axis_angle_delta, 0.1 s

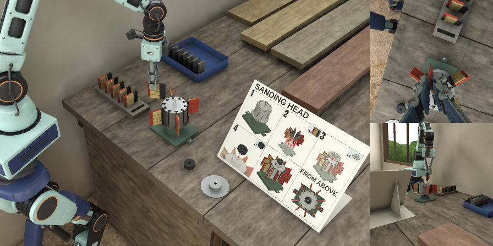R 393 -273 212, 0 2 -100, 93 36 0, 8. Base. Camera -578 -928 1105, 65 35 -68, 50 -87 3

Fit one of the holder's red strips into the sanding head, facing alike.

position: 0.0 -0.1 -0.2; rotation: 0.68 0.41 0.61 0.3; gripper: 0.0
base: 0.0 0.0 0.0
